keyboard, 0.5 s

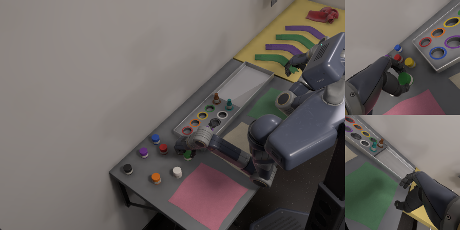R 469 1227 1377, 0 100 0, -79 0 62, 46, tips 15 16 124, 24 77 125, 7 77 125, -10 40 66, -22 39 59. L -74 1328 1025, 1 100 0, 76 -1 -65, 31, tips 15 -22 124, 24 -69 125, 6 -69 125, -10 -43 56, -22 -42 51. Base. Camera 2207, -8 72 69, 99 11 0

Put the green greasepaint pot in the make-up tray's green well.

L> d20 r29 w53 e3 x15
